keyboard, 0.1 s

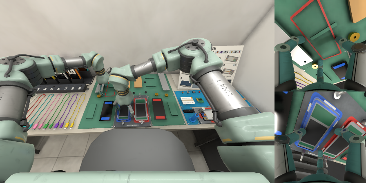R -59 483 295, 6 100 0, 100 -6 4, 88, tips 0 -52 146, 45 26 146, -45 26 147. L -216 500 469, 7 100 0, 100 -7 3, 93, tips 0 55 146, 47 -28 146, -47 -28 146. Base. Head 0 48. Camera 517, 0 75 67, 100 0 0

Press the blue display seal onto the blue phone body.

R> d1 L> x1
